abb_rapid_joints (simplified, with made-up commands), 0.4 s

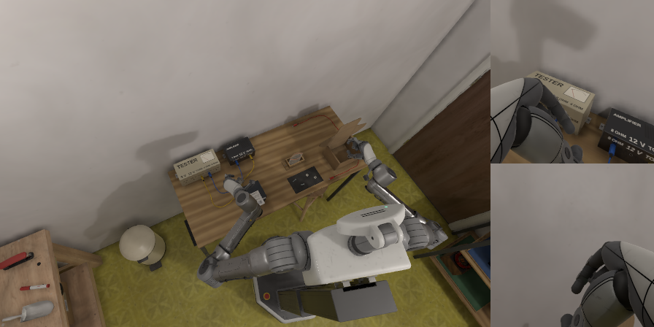R joints -4 48 -19 131 -9 -27 69, 558 -256 324, 64 43 -64, 71 0 70, 17, tips 16 27 123, 18 74 124, 6 47 80, -11 43 71. L joints -4 45 -28 132 -12 -76 123, 523 330 201, 59 -34 -73, -50 -87 1, 7, tips 17 -33 122, 18 -68 124, 7 -46 80, -11 -43 71. Torso joints 894. Base. Camera -22 416 1521, 42 -10 -90, -16 -99 4
T_ROB_R: MoveAbsJ [-4.2,48.3,-19.3,131.2,-8.8,-26.7,69.4], v10, fine, tool0;
T_ROB_R: g_MoveTo 17.0;
T_ROB_R: Set_thumb [15.8,27.3,122.5];
T_ROB_R: Set_index [17.6,74.0,123.5];
T_ROB_R: Set_middle [6.5,46.9,80.5];
T_ROB_R: Set_ring [-10.7,43.4,71.0];
T_ROB_L: MoveAbsJ [-4.4,45.1,-28.4,132.1,-12.1,-75.7,123.4], v10, fine, tool0;
T_ROB_L: g_MoveTo 7.4;
T_ROB_L: Set_thumb [16.9,-33.5,122.3];
T_ROB_L: Set_index [18.3,-67.7,124.1];
T_ROB_L: Set_middle [7.0,-46.5,80.0];
T_ROB_L: Set_ring [-11.0,-43.2,70.9];
Set_torso [894.3];
Set_base [0.0,0.0,0.0];

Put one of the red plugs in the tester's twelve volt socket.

T_ROB_R: MoveAbsJ [-15.1,47.9,-17.4,132.1,8.3,-42.2,80.6], v400, fine, tool0;
T_ROB_R: g_MoveTo 17.1;
T_ROB_R: Set_thumb [15.4,26.8,121.9];
T_ROB_R: Set_index [17.3,73.7,123.6];
T_ROB_R: Set_middle [6.4,46.9,80.6];
T_ROB_R: Set_ring [-11.4,43.4,71.6];
T_ROB_L: MoveAbsJ [-4.4,45.0,-28.5,131.9,-12.2,-75.7,123.4], v10, fine, tool0;
T_ROB_L: g_MoveTo 7.2;
T_ROB_L: Set_thumb [16.6,-32.8,122.1];
T_ROB_L: Set_index [18.2,-67.4,124.0];
T_ROB_L: Set_middle [7.0,-46.6,79.8];
